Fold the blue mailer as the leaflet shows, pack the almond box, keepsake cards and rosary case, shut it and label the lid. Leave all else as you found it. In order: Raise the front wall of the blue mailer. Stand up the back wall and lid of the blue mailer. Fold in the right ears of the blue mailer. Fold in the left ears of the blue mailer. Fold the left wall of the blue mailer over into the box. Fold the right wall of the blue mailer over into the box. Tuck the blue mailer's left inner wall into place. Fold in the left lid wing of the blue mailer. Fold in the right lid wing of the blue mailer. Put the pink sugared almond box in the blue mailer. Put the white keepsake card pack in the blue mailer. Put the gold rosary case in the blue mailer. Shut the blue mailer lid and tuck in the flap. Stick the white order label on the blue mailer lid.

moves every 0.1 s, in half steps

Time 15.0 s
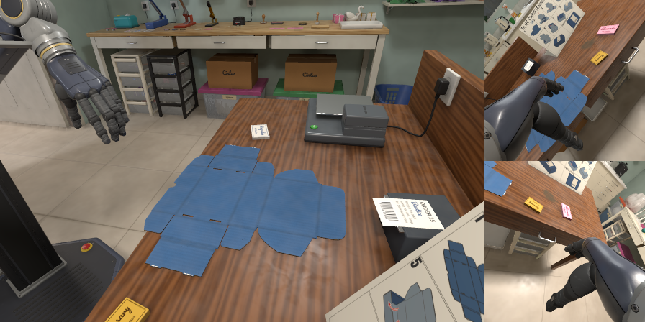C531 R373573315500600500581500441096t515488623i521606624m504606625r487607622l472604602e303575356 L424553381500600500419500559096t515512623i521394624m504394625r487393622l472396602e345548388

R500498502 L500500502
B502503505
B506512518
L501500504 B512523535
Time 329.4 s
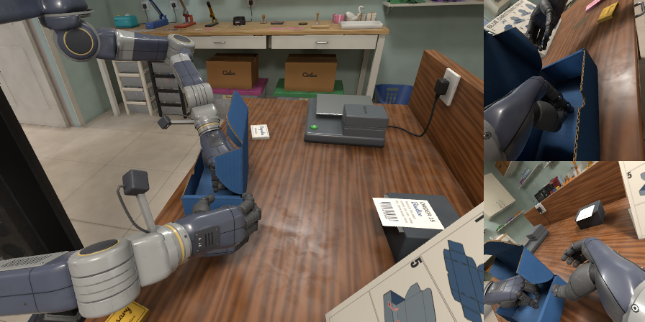C531 R492578355508534594600500492048t515515625i521579625m504579626r488580622l472582609e386584309 L482603395507599486460515591000t514450616i524456624m503454623r488449622l472447609e447541499

R527510564i500501500
R520506558i500501500
R513504553
R510502548e514498502 Lm499495504
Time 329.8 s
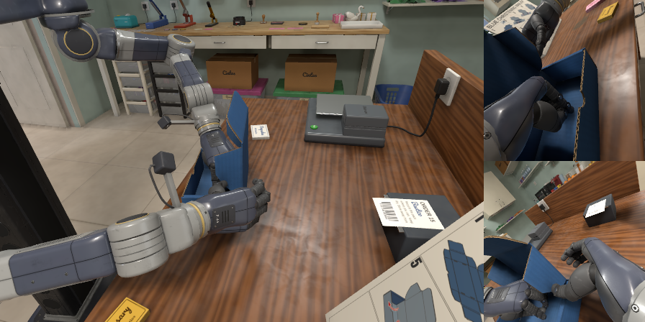C531 R496580367508534594600500491049t515515625i521579625m504579626r488580622l472582609e391585312 L482603395507599486460515591000t514450616i524456624m503454623r488449622l472447609e447541499

R508500544 Lt495510503
R511500541
R507500528t500499499
hold
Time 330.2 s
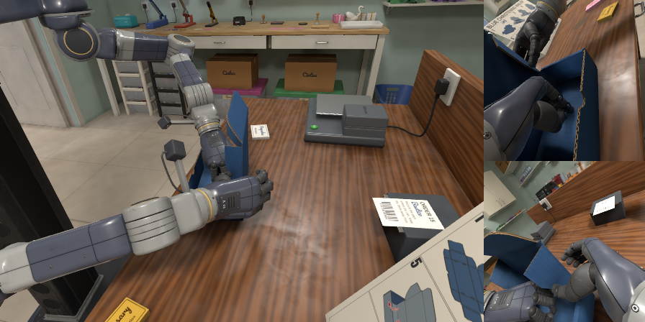C531 R498580375508534594600500491050t515514624i521579625m504579626r488580622l472582609e394585312 L482603395507599486460515591000t514450616i524456624m503454623r488449622l472447609e447541499

hold
R500500500
hold
Ri500495500m500495500r500495500l500494500
R502500502
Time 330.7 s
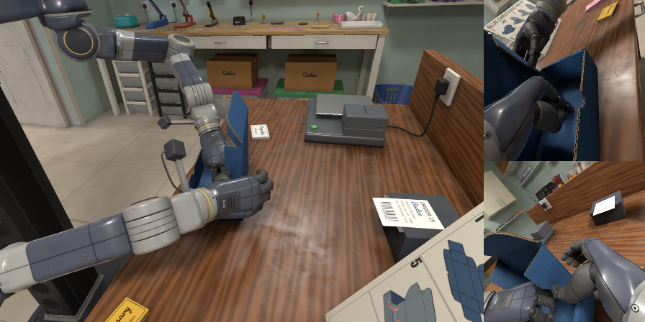C531 R498580375508534594600500491049t515513624i521578625m504578626r488578622l472580609e394585312 L482603395507599486461515591000t514450616i524456624m503454623r488449622l472447609e447541499

R501500504i500495500m500495500r500495500l500494500
R499500504i500495500m500494500r500495500l500494500
R499500506i500495500m500494500r500495500l500494500
Ri500495500m500494500r500495500l500495500
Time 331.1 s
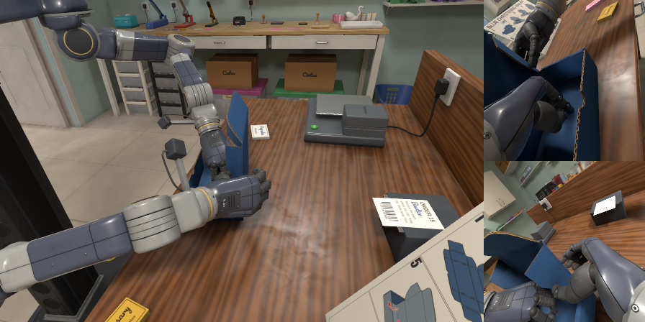C531 R498580375508534594600500491042t515513624i521571625m504570626r488571622l472571609e394585312 L482603395507599486461515591000t514450616i524456624m503454623r488449622l472447609e447541499

R499500504i500495500m500494500r500495500l500495500
R499500504i500495500m500494500r500495500l500495500
R499500506i500495500m500494500r500495500l500495500
R499500506i500495500m500494500r500495500l501495500
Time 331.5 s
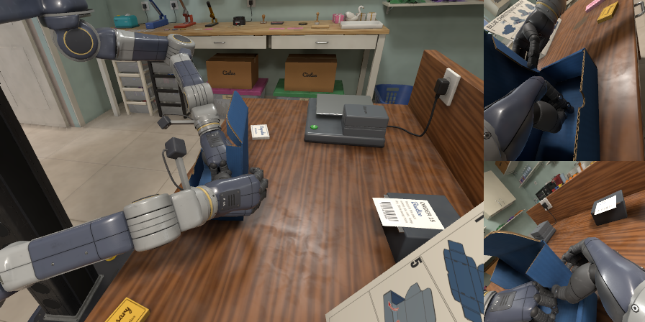C531 R498580376508534594600500491035t515513624i521565626m504562626r488565622l472565609e395585312 L482603395507599486461515591000t514450616i524456624m503454623r488449622l472447609e447541499

R499500504i500495500m500494500r500495500l501495500
R499500504i500494500m500494500r500494500l500495500
R499500504i500494500m500494500r500494500l500495500
R499500506i500494500m500494500r500494500l500495500
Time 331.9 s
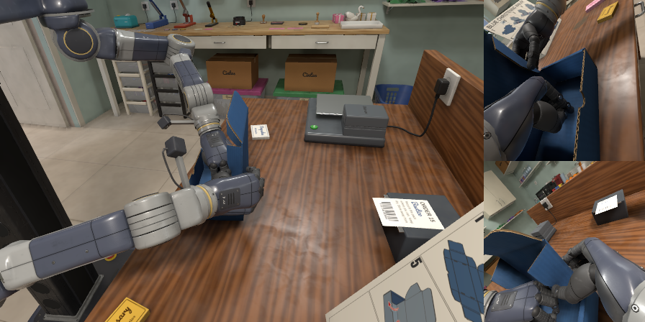C531 R498580377508534594600500491028t515513624i521558626m504555626r488558622l472559609e395585312 L482603395507599486461515591000t514450616i524456624m503454623r488449622l472447609e447541499

R501498504i500494500r500494500l500495500
Rt500505501m500498499r500493500l500494500
R502500500t501517498i499495497m500496497r500494500l500495500
R504500501t503529495i499490495m501494496r500495498
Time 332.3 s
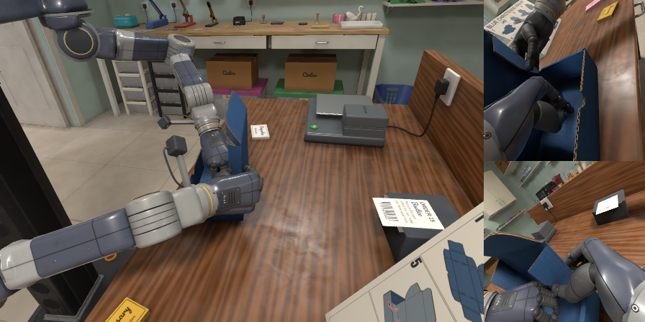C531 R498580377508534594600500491019t515518624i521552625m504552625r488551623l472552609e395585312 L482603395507599486461515591000t514450616i524456624m503454623r488449622l472447609e447541499

Rt503532491i499487493m501491495r501494497
Rt502521493i499488494m501492496r501493497
Rt502521493i499484494m501488496r501495497l500498500
Rr501494497
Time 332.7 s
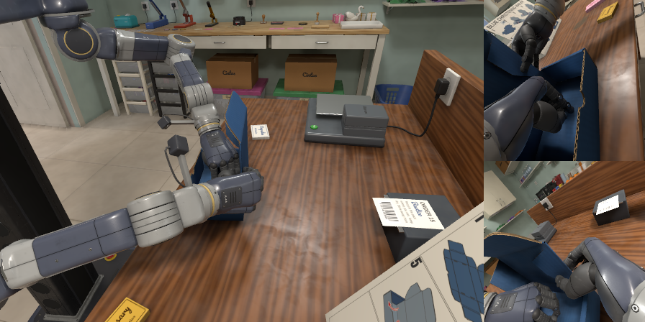C531 R499579377508534594600500491002t515531622i518548623m504548624r488548621l472550609e395585312 L482603395507599486461515591000t514450616i524456624m503454623r488449622l472447609e447541499

Rt502523492i500483493 Lm498494504
Rt502526491i499483492r501496498
Rr501496498
L497524506
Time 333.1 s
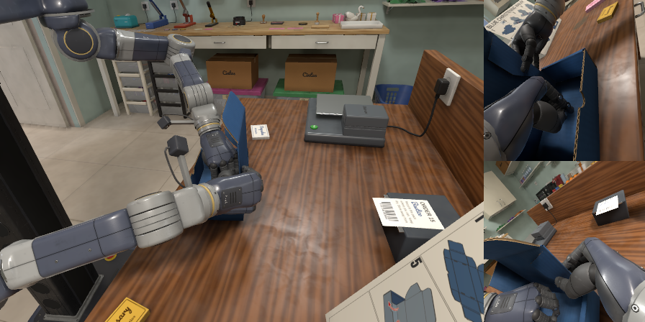C531 R499579377509534594600500491001t515529623i521545624m503546625r488546621l472549609e395585312 L482603395507599486461515591000t514450616i524456624m503454623r488449622l472447609e447541499

hold
hold
Lt496509503
Ri498486493
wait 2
Rt501514496i499493497m502495497r500498499
Rt500499500i500500501m500499500r500499500
Rt500499500i500501501m499501500r500502500l500502500
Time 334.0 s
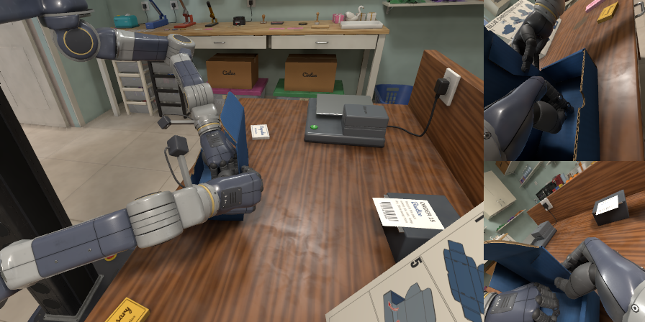C531 R499579377508534594600500491004t515527624i521545624m503546625r488547621l472549609e395585312 L482603395507599486460515591000t514450615i524456624m503454623r488449622l472447609e447541499

Rt500498500i500503501m499503500r500503500l500503500 Lm499494504
Rt500497500i500504501m499505500r500504500l499504500
Rt500494500i501512501m499509500r500509500l500511500
Rt500486500i500524500m499522501r498522502l500521500
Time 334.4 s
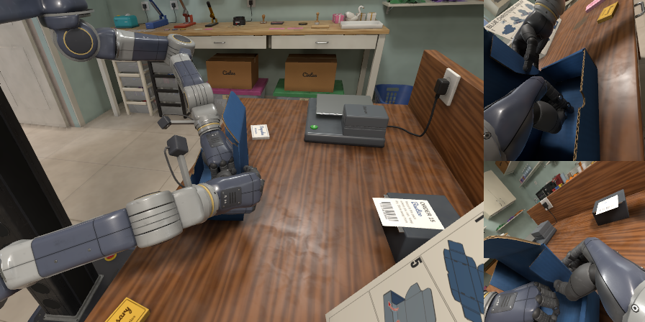C531 R498580377508534594600500491018t515521624i521554625m501554625r487555621l472558609e395585312 L482603395507599486460515591000t514450615i524456624m503454623r488449622l472447609e447541499

Rt501478499i500527500m500526500r500526502l500526500
Rt501478499i499517500m502522501r500517500l500519500
Rt501484498i500511500m503512499r501509499l501510500
Rt500492499i500506500r500506499l501505500
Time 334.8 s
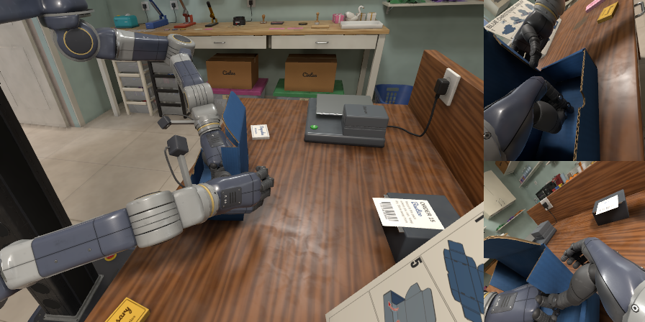C531 R499580377508534594600500491068t516496623i521579625m503580625r487578622l472581610e395585312 L482603395507599486460515591000t514450615i524456624m503454623r488449622l472447609e447541499

Rt500501500l501503500
Rt499508502m500501500r500503500
Rt501510502
Rt501509501
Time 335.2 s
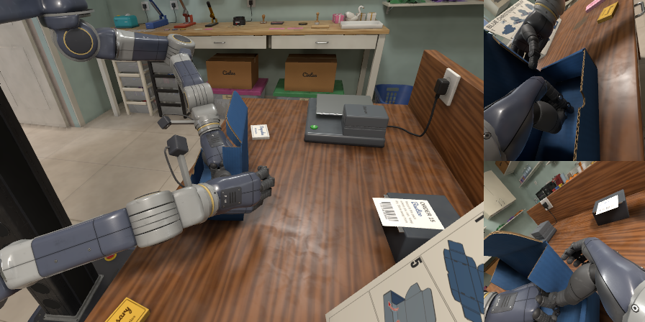C531 R498579377508534594600500491065t516501624i521581625m504581625r487582622l472584610e395585312 L482603395507599486460515591000t514450615i524456624m503454623r488449622l472447609e447541499

Rt501508500
Rt500506500
Rt499505500
hold
hold
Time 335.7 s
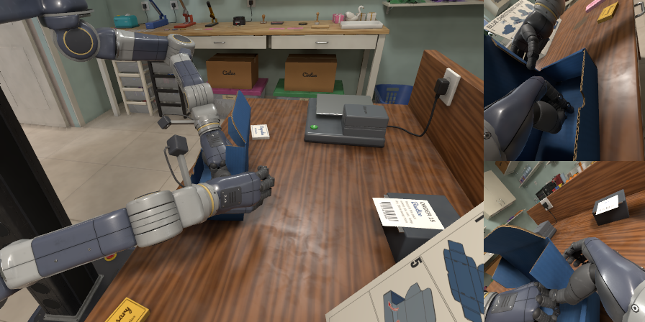C531 R498579377508534594600500491060t516506624i521581625m504581625r487582622l472584610e395585312 L482603395507599486460515591000t514450615i524456624m503454623r488449622l472447609e447541499

hold
Rt499503501
hold
hold
Rt499502500
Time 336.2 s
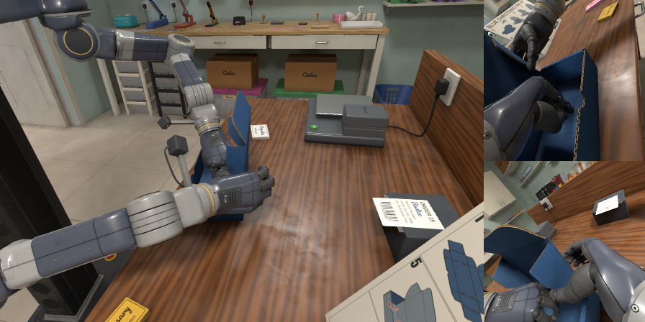C531 R499579377508534594600500491060t515506625i521581625m504581625r487582622l472584610e395585312 L482603395507599486460515591000t514450615i524456624m503454623r488449622l472447609e447541499

hold
hold
Rt499501500
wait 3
Rt500501499
Rt500500499
hold
hold
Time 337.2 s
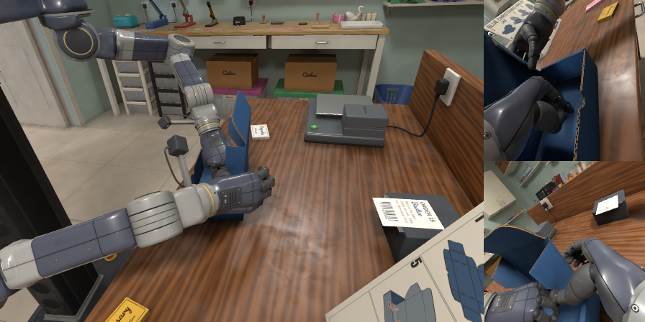C531 R499579377508534594600500491061t514505624i521581625m504581625r487582622l472584610e395585312 L482603395507599486460515591000t514450615i524456624m503454623r488449622l472447609e447541499

hold
hold
Rt501501501
hold
hold
hold
Rt501502500
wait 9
Rt500501500
hold
hold
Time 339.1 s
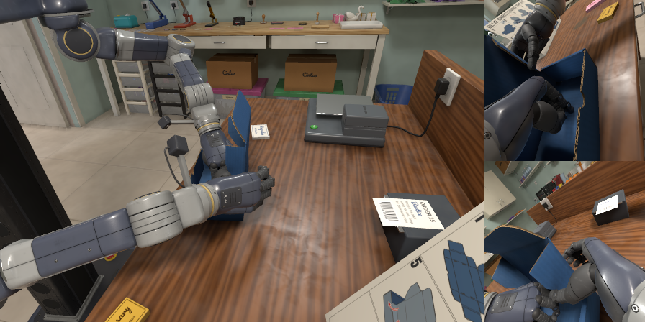C531 R499579377508534594600500491061t515505624i521581625m504581625r487582622l472584610e395585312 L482602395507599486460515590000t514450615i524456624m503454623r488449622l472447609e447541499

R499500496
R497500485
R494500475
R492498464
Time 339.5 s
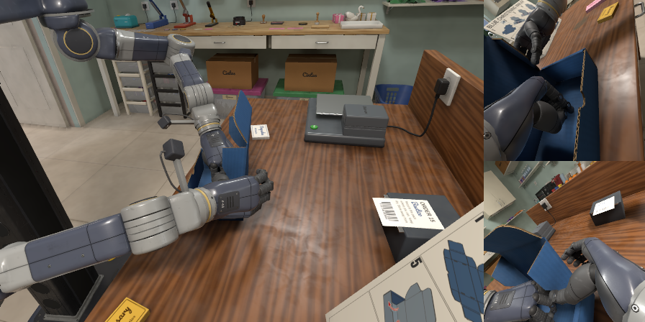C531 R497579373508534594600500491063t515503624i521581625m504581625r487582622l472584610e394585312 L482602395507599486460515590000t514450615i524456624m503454623r488449622l472447609e447541499

R488498451t500503500e482498489
R482498440e476498486
R476496429t500503500
R472490420
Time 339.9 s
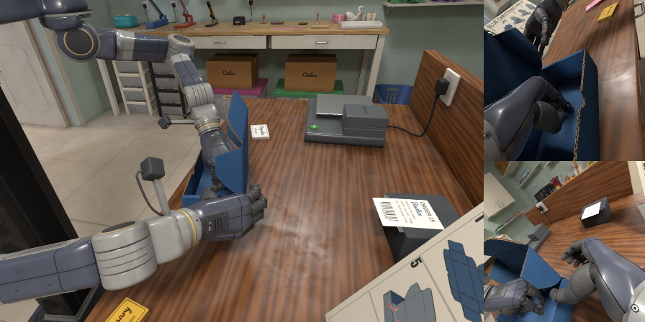C531 R493579359509534594600500491060t515506624i521581625m504581625r487582622l472584610e388585310 L482602395507599486460515590000t514450615i524456624m503454623r488449622l472447609e447541499

R466484417t500502500
R463478414t500504500e471488479
R469480434t500505500
R485490471
